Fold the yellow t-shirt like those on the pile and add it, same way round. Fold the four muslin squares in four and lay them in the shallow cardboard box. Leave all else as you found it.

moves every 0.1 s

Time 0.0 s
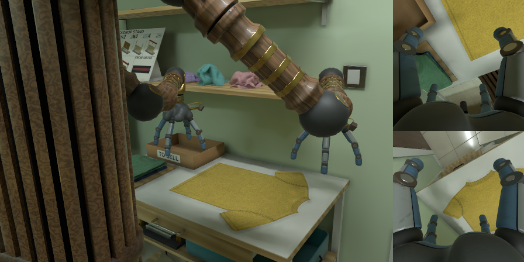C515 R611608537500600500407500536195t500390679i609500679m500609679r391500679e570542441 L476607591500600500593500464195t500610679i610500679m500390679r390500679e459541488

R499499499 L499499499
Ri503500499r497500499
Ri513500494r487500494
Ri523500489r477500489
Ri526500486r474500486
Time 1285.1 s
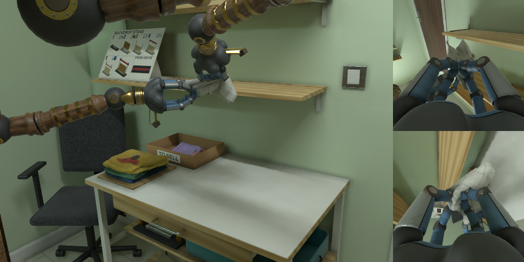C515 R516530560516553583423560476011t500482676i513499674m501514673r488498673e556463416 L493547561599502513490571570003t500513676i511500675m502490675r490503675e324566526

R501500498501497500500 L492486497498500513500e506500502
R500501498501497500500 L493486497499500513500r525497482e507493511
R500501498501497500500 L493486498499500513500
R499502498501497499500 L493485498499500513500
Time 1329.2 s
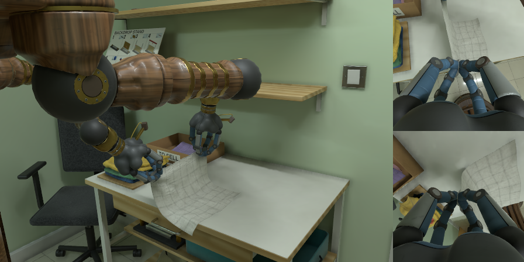C515 R500613578485598511456503410003t500487676i509500675m501510675r489497675e526524467 L459612524555569546583448478002t500513676i511501675m502491675r490503674e362526568

R495504502 L496504502
L498502500
R500499499501500500500 L499500499
hold
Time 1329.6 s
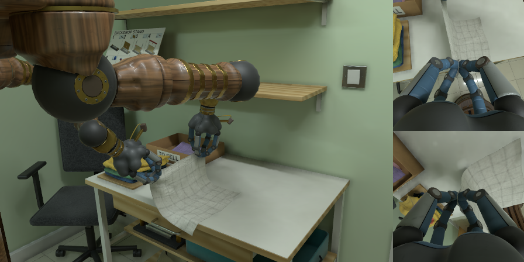C515 R499614578484598512457504410003t500487676i509500675m501510675r489497675e525525467 L458613525555569546583449478002t500513676i511501675m502491675r490503674e360526569

R500499498
hold
hold
R501499498 L501499498
hold
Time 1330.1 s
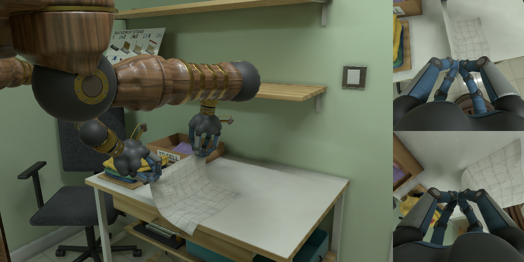C515 R500614578484598512457504410003t500487676i509500675m501510675r489497675e525526467 L458613525555569546583449478002t500513676i511501675m502491675r490503674e361526569

R501499498
hold
hold
hold
R502501497501499501500 L502502497502501503500
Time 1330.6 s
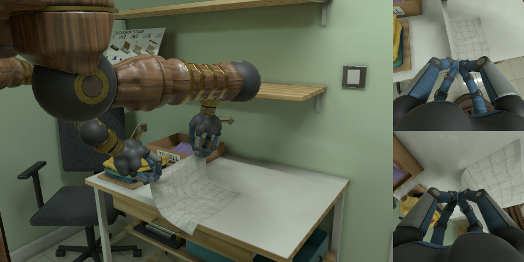C515 R500614578484598512457504410003t500487676i509500675m501510675r489497675e525526467 L458613525555569547583449478002t500513676i511501675m502491675r490503674e361526569

R505503495502499502500 L505505494504501505500
R508506493503500503500 L509508492505501507500
R510508491504499504500e510509488 L510510490506502508500e535507492
R512509490504499504500 L510510489507502508500
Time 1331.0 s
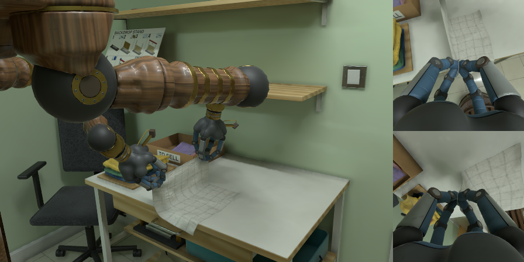C515 R504617575479596516458506410003t500487676i509500675m501510675r489497675e530528462 L462617522549571551587460472002t500513676i511501675m502491675r490503674e373528567

R511509490505499503500 L510510490506502507500
R510509490505499502500 L510510490505501506500
R511509490504499502500 L510510490505501505500
R511509490504500502500 L510510490505501505500
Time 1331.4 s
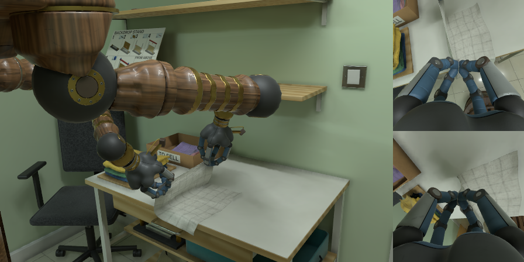C515 R508622572475594522459510410003t500488676i509500675m501510675r489497675e535533455 L467622518543571556590471467002t500512676i511501675m502491675r490503674e388531563

R511509489505500501500 L511509490504501505500
R511509489505499501500 L511509489504501504500
R511509489504499501500e507509486 L510509489505502504500
R511509490504499501500 L509509490505502505500
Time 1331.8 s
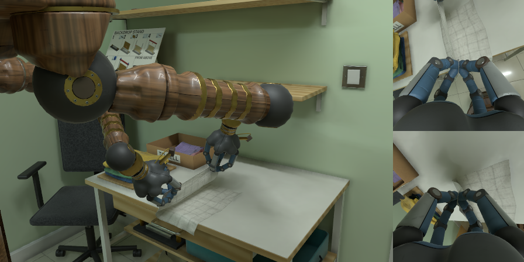C515 R514626567473592528459516410003t500488676i509500675m501510675r489497675e540537446 L472626514540570559591480463002t500512676i511501675m502491675r490503674e400535557

R510509491504499501500 L510510491504501504500
R510510490504500501500 L510510491504501504500
R510509490504499501500 L509510491504502504500
R511509490504499501500 L509510491504502504500
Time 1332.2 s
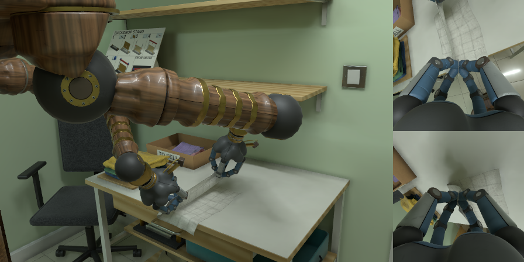C515 R519631564471590533460521411003t500488676i509500675m501510675r489497675e544542439 L477631511537569563591488460002t500512676i511501675m502491675r490503675e410538552

R510510491504499501500 L509510491504502504500
R510509491504499501500e502511488 L509510491504502505500
R510509490504499501500e502510488 L509509491504501505500
R510508490504500501500 L509508490504501503500
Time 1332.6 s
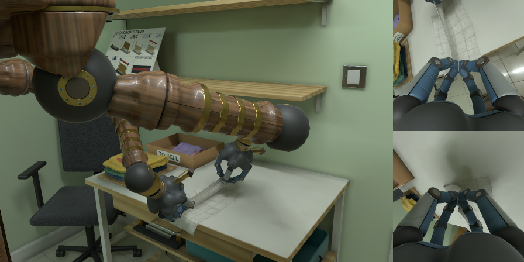C515 R524635560469587538461525411003t500488676i509500675m501510675r489497675e546547432 L481636507533567566591497458002t500512676i511501675m502491675r490503675e418541545

R511508490503500501500 L510508490503502503500
R511507490502499501500 L510508491503503503500
R511507490502499501500 L510507491502502503500
R509506491502500500500 L509506491502502503500
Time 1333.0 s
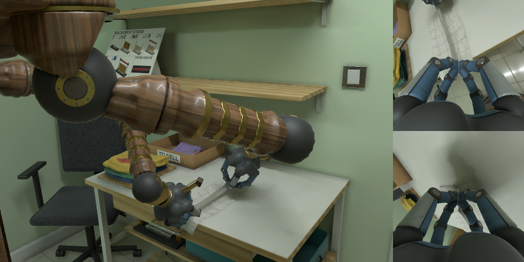C515 R529639556467585541461527412003t500488676i509500675m501510675r489497675e547552426 L487639503532566568589504455002t500512676i511501675m502491675r490502675e425543539

R508505492502500500500 L508505492502502502500
R506503494 L505503494502501501500
R503501496501500500500 L503501495501501501500
R501500498 L501500498
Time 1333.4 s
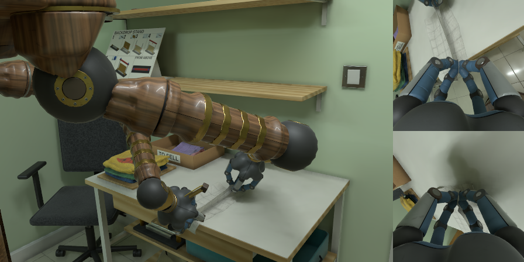C515 R532640553467584543461529412003t500488676i509500675m501510675r489497675e547554423 L489641501532565569588507453002t500512676i511501675m502491675r490502675e429544534

hold
L499499500
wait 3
R498498501
Re499499506 L498499501
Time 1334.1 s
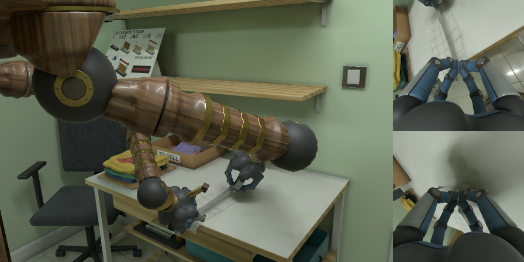C515 R532640554467584543461529413003t500488676i509500675m501510675r489497675e547555422 L489641501532565569588507453002t500512676i511501675m502491675r490502675e429544534

hold
hold
hold
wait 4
R498499499500500501500i475500482m499475483r525503482 Lm498524482
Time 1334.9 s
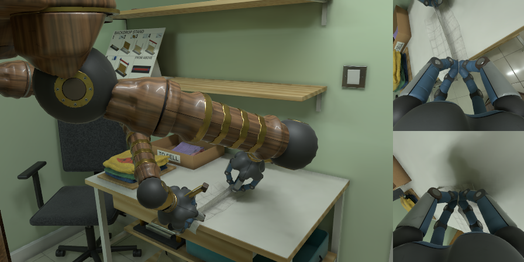C515 R532640554467584543461529412003t500488676i509500675m501510675r489497675e547554423 L489641501532565569588507453002t500512676i511501675m502491675r490502675e429544535

R499499499500501501500t500516490i476500483m499477484r524503483 Li475499483m498524483r524498483
R500499498t500513491i480500486m499480486r521503486 L500499500t500486491i478499485m498521486r521498486
R500499498500501501500t500510494i484500490m499484490r516503490 Lt500489493i482499489m498517489r517498489
R500499498499501501500t500509495i486500492m499486492r514503492 Lt500491495i484499491m498515491r515498491
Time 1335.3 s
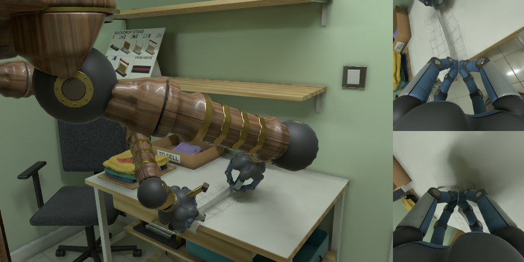C515 R532640553466584543460528413003t500488676i510500675m501511675r489497675e547554422 L489641501532565569588507453002t500513676i511501675m502491675r490502675e429544535

R500499498499501501500t500505497i491500495m499491495r509503495 L500499499t500494497i489499494m498509494r510498494
R500499499500501501500t500498500i502500500m499501500r499503500 Lt500502500i501499500m498498500r499498500
R500499498500502501500t500492502i511500503m499509503r491503503 L500500499t500508502i509499503m498489503r490498503
R500499498t500494502i510500503 Lt500507502m498490503r490498503
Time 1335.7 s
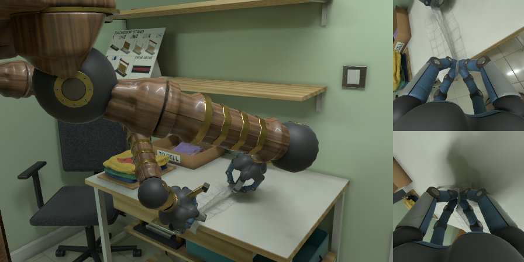C515 R533640553465583543457527414010t500484677i513500676m500514677r486499677e547555421 L490641501532565569588507453010t500516677i514501676m501487676r487501676e429544534

R501499499499501500500t500491502i512500503m500512503r488502503 L500499499t500509502i511499502m499487503r487499503
R501498499t500496501i505500501m500505501r495500501 L500499498t500504501i505500501m499494502r494499502
R501498498500501500500t500494500i506500500m500506500r493500500 L500499498t500506501i506500501m500494501r494500501
R502499498500501501500t500498500i502500500m500502500r498500500 L500499498t500503500m500498500r498500500
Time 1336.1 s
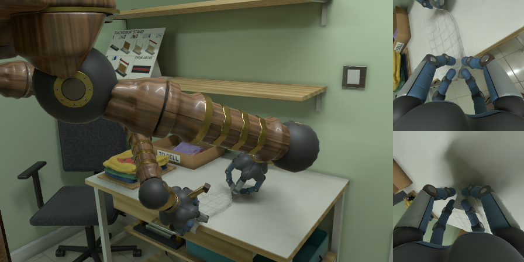C515 R534640552466584543456526414028t500476679i524500679m500524679r476500679e548555421 L490641501532565569588507453029t500524679i524500679m500476679r476500679e430544534

R502499498499501501500t500495500i506500500m500506500r494500500 L500499497t500505500i506500500m500495500r495500500
R503498497499502500500t500496500 L501499496
R505497494499503500500 L501499494499501499500
R509496491499504500500e503496495 L502498490499502498500
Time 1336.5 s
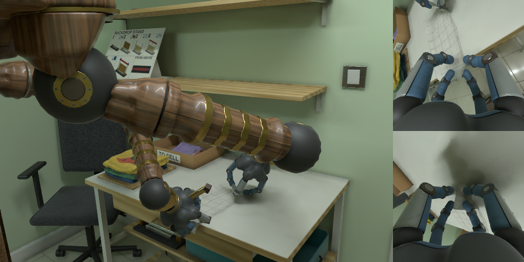C515 R536640551466584543453524415038t500471679i529500679m500529679r471500679e548554420 L491641499532565568588506453038t500529679i529500679m500471679r471500679e431545533

R513495488499505500500e505494493 L502496485499502497500
R515494487498506500500 L502495481499502497500
R513493488498507500500 L501495481498502497500
R511491489499506500500 L500495484498502497500
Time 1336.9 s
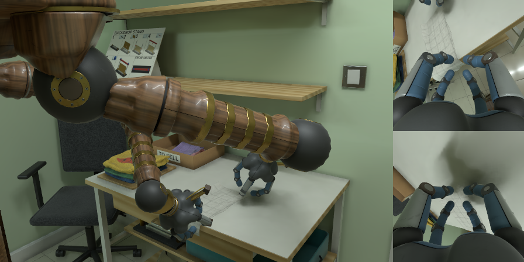C515 R543638545470585544445522419039t500470679i530500679m500529679r471500679e551551414 L493639491537565566586501450039t500529679i529500679m500471679r471500679e433545530

R508489490499507500500 L498495487498503496500
R506487490499508500500 L497494488497503494500
R504485490499507499500e506489489 L496493489497502494500
R503484489499507499500e507486488 L496492489497502494500
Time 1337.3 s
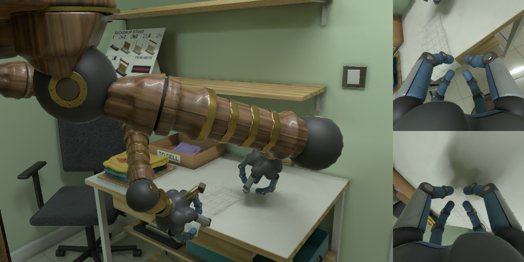C515 R547633541475585546437522426039t500470679i530500679m500529679r471500679e554547408 L493637486545565562584493447039t500529679i529500679m500471679r471500679e433545530

R501484490500507499500e506488489 L496492491498502495500
R500484492500506500500e504491490 L496493494498502496500
R499487494499504500500 L496495496498502497500
R499491496499503500500 L497496497499501497500
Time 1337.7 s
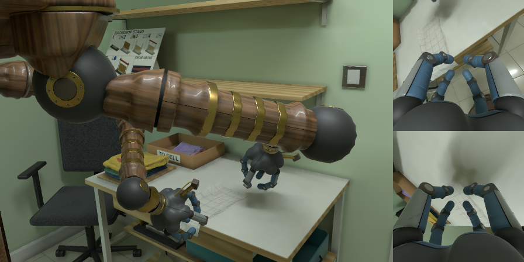C515 R548626537481586547430522432039t500470679i530500679m500529679r471500679e557542402 L492634482551564558582486444039t500529679i529500679m500471679r471500679e432545532

Le498503501
L499499499
hold
hold
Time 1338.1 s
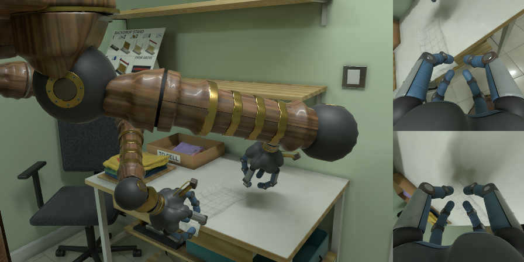C515 R548626537481586547429521433039t500470679i530500679m500529679r471500679e557541402 L492633482552563558582484444039t500529679i529500679m500471679r471500679e431546532

R498498500
B499500500
B491500500
B476500500
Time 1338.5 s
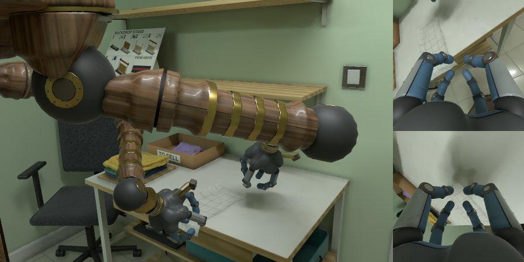C515 R546626536480586547429521432039t500470679i530500679m500529679r471500679e556541401 L491634481551563558582485444039t500529679i529500679m500471679r471500679e430546531

B461500500
R496494495501500499500 B451500500
B449500499
B455500499
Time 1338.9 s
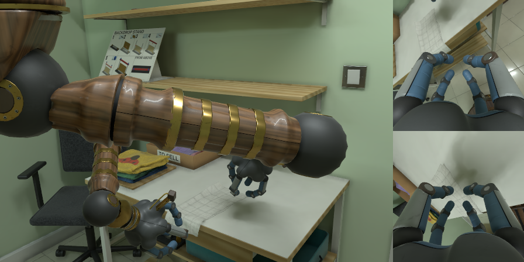C515 R533624517481586548429522433039t500470679i530500679m500529679r471500679e545541384 L477633462552562558581484444039t500529679i529500679m500471679r471500679e419546515

B467500500
B484500501
hold
hold
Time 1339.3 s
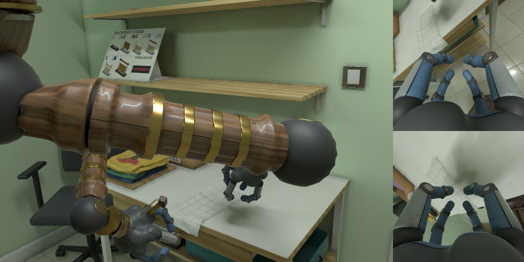C515 R530626513481586548429522433039t500470679i530500679m500529679r471500679e539542378 L474634458552563558582485444039t500529679i529500679m500471679r471500679e413546508

hold
hold
hold
hold
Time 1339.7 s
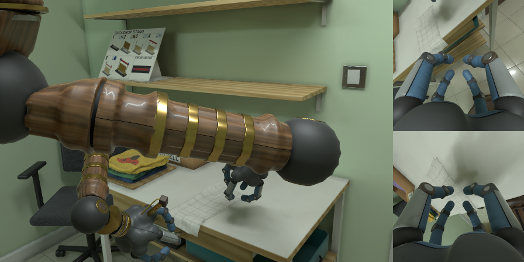C515 R530625513481586548429522433039t500470679i530500679m500529679r471500679e539541377 L474633458552563558582484444039t500529679i529500679m500471679r471500679e413546508

hold
hold
R499500501
Ri501500500m500501500r499500500
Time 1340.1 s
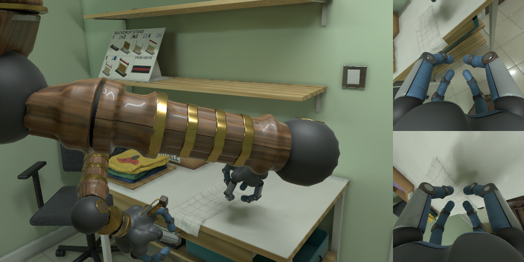C515 R530626513481586548429522433039t500470679i530500679m500530679r470500679e539541378 L474633458552563558582485444039t500529679i529500679m500471679r471500679e413546508

R497497497501501499500t500499500 L496499502500500499500
R494496493503502499500 L493498507499500498500
R491495490505503498500t500499500i501500500m500501500r499500500 L489498514499500496500
R488495487507505497500 L486498520498501495500
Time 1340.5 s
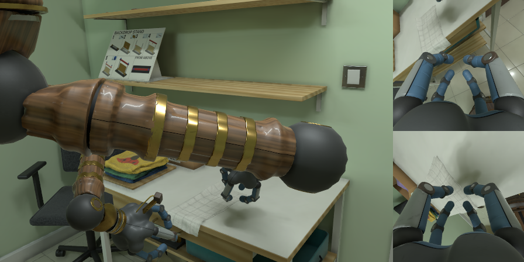C515 R527624510485583553427527437041t500469679i531500679m500531679r469500679e540542372 L470633462554561557581480444039t500529679i529500679m500471679r471500679e410545511

R486495485508506496500t500498500i502500500m500502500r498500500 L484499523498501494500
R484496484508506496500t500499500i501500500m500501500r499500500e498509472 L483499524498500494500
R484497484508506497500t500498500i502500500m500502500r498500500 L484499524498500494500
R484499484508505497500t500499500i501500500m500501500r499500500 L485499524498501494500
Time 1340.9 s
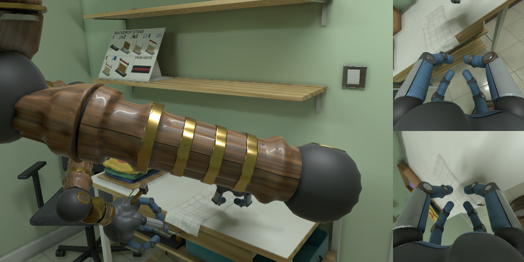C515 R522623503495577564424538448045t500468679i532500679m500532679r468500679e539546359 L464633473561558555578471444039t500529679i529500679m500471679r471500679e400542521

R484500484508505497500t500498500i502500500m500502500r498500500 L485499524498501494500
R485500484508506497500t500499500i501500500m500501500r499500500 L485500523498500495500
R484500484508506497500t500497500i503500500m500503500r497500500 L486500524498500494500
R483501484508506496500t500499500i501500500m500501500r499500500 L486500525498501494500e466497520
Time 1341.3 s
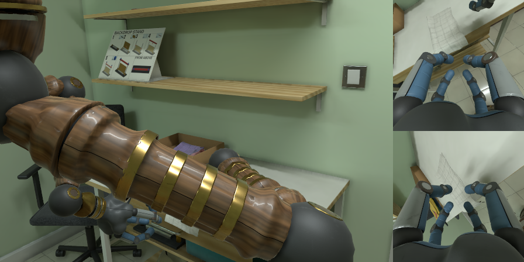C515 R515623496504568573422548460049t500465679i534500679m500534679r466500679e532561344 L458632483566554552574462445039t500529679i529500679m500471679r471500679e390538529

R481503484508506496500t500496500i504500500m500504500r496500500 L485501526498501494500t500501500m500499500r499500500e452507523
R478505484509506496500t500499500i501500500m500501500r499500500 L484501526498500494500e447510522
R476508484509506496500t500495500i505500500m500505500r495500500 L484501527498500493500e446508519
R475510484509507496500t500499500i501500500m500501500r499500500 L485502527497501493500e440510515
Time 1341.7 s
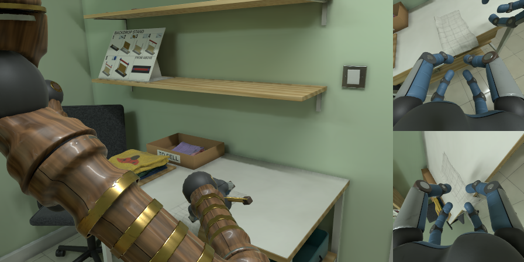C515 R507625489515557581421557475056t500462679i538500679m500537679r462500679e515582331 L451633495571549550570454446040t500530679i529500679m500470679r470500679e367541537

R475513486509507496500t500495500i506500500m500506500r494500500 L486503526497501493500e437512512
R475514488509506496500t500499500i501500500m500501500r499500500 L487503526498501493500i501500500e442511507
R478515491508506496500t500495500i506500500m500506500r494500500e449531486 L489503525498501493500m500499500e447509503
R480516494508507496500t500499500i501500500m500501500r499500500e456525491 L490504522498501494500e450510500
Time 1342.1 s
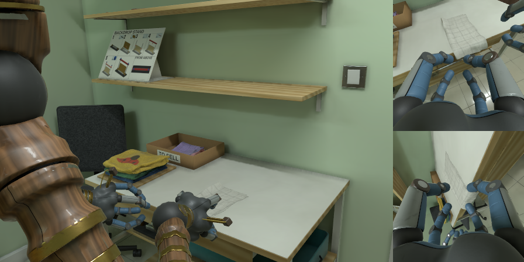C515 R497631484527544586423563491064t500458679i542500679m500542679r458500679e490600321 L446634506576543548564445447041t500530679i530500679m500470679r470500679e341546540

R482518497508506497500t500495500i506500500m500506500r494500500e463520495 L492504520498501494500e453512497
R484519499507505497500t500499500i501500500m500501500r499500500e468517498 L493504518498501494500e456514494
R485520500507505497500t500495500i505500500m500505500r495500500e471515501 L494504516498500495500t500501500i501500500r499500500e466511494
R485522502507505497500t500499500i501500500m500501500r499500500e474513505 L496505515498500495500e478505496
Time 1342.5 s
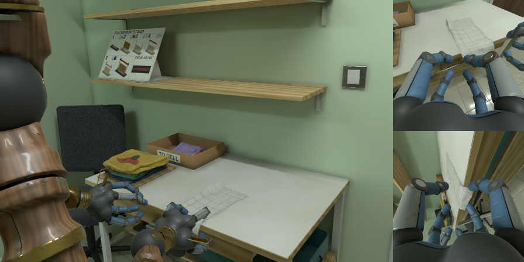C515 R490640484536533588426567505072t500454679i545500679m500545679r455500679e475608319 L443636514580538546560438448042t500531679i531500679m500469679r469500679e323552538

R487523503506504497500t500496500i504500500m500505500r495500500e483510508 L497505512498501495500e483504496
R488523503505504498500t500499500i501500500m500501500r499500500e496506511 L498505510499501496500e482508494
R491518503504503498500t500497500i504500500m500503500r497500500e507502512 L499504507499501497500e486508494
R493512503503502498500m500502500e511500511 L499502504499500498500
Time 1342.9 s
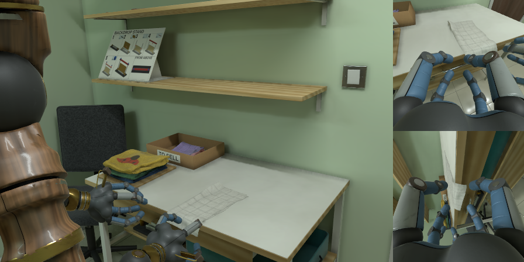C515 R486649486541525588429569514077t500451679i548500679m500548679r452500679e471611322 L443639519582535545555434449042t500531679i531500679m500469679r469500679e315554535

R497507501i502500500e508500508 L499501502
Re503500504 L500500500500500499500
hold
R500499499
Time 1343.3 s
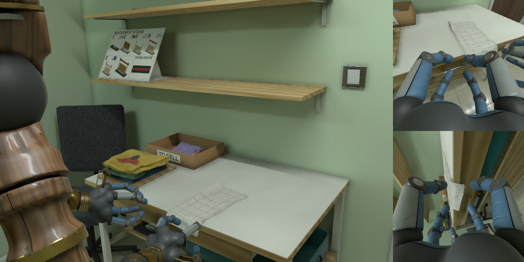C515 R485650486542524588429569515079t500450679i550500679m500549679r451500679e473610324 L443639519583534545555433449042t500531679i531500679m500469679r469500679e314555535

hold
hold
L500499499
R501500499 L501499499
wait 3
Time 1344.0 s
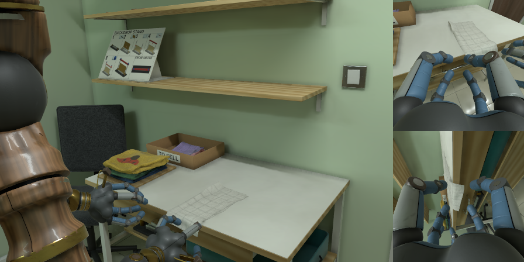C515 R485650486542524588429569515079t500450679i550500679m500549679r451500679e473610324 L443639519583534545555433449042t500531679i531500679m500469679r469500679e315555535

R498500502500501500500e503501505
R496501505e505502510
R494503508501502500500e507502515
R494504510t500499500i501500500m500501500r499500500e508503518
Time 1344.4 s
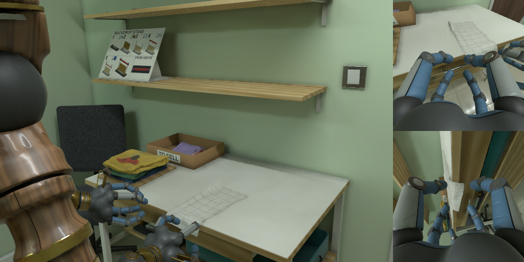C515 R484651489544524587429569517079t500450679i550500679m500549679r451500679e475611328 L443639519583534545555433449042t500531679i531500679m500469679r469500679e315555535

R494503511500502500500e504504519
R495503511500503500500e500505518
R495503511500503500500e499505518
R497502511500502500500m500501500r499500500e499505516
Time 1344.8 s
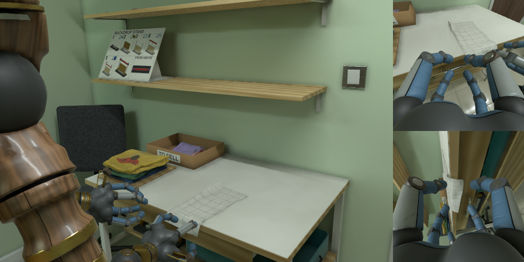C515 R482653494547524585430569519081t500449679i551500679m500550679r450500679e476613336 L443639519583534545555433450042t500531679i531500679m500469679r469500679e315555535

R498502510500502500500e499504515
R500501509500502500500e500503515
R502500509500502500500e501502513
R504500509e501502512
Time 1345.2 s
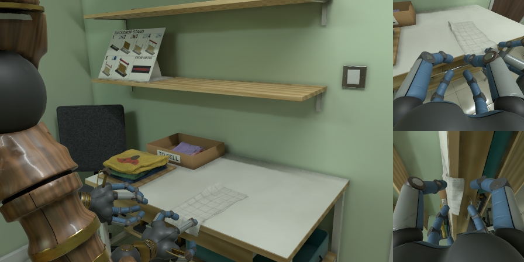C515 R482654499549524584431569522082t500449679i551500679m500551679r449500679e476614342 L443639519583534545555433450042t500531679i531500679m500469679r469500679e315555535

R505500510e499503511
R507499511t500499500i501500500r499500500
R507499511
R507500510
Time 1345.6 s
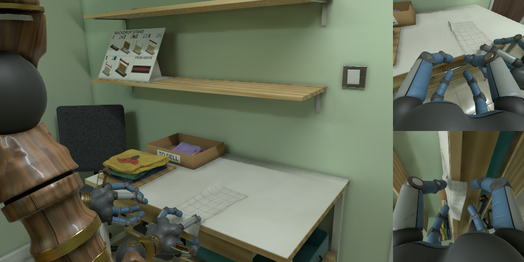C515 R485654504550524584431569522083t500449679i551500679m500551679r448500679e475615346 L443639519583534545555433450042t500531679i531500679m500469679r469500679e315555535

R506499509
R505498506t500501500i499500500m500498500r502500500
R502495501m500499500
R500491497t500503500i497500500m500497500r503500500
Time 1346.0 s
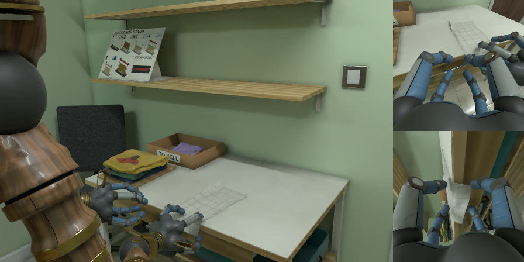C515 R487652507549524584431569522081t500449679i551500679m500550679r450500679e474616348 L443639519583534545555433450042t500531679i531500679m500469679r469500679e314555535

R498489494t500503499i496500499m500496499r505500499
R497490493t500507498i490500497m500489497r510500497
R498491493t500501500i499500500m500499500r501500500
R498492494t500505499i493500498m500493498r507500498
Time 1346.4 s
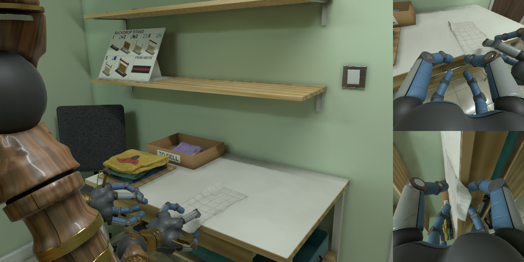C515 R486648504549524584431569521070t500454678i545500678m500544678r456500678e477614346 L443639519583534545555433449042t500531679i531500679m500469679r469500679e314555535

R499493495t500499501i501500501m500501501r499500501e498500497
R500494496e497500498
R500495497t500504499i494500499m500493499r507500499
Rt500501501i500500501m500500501r500500501
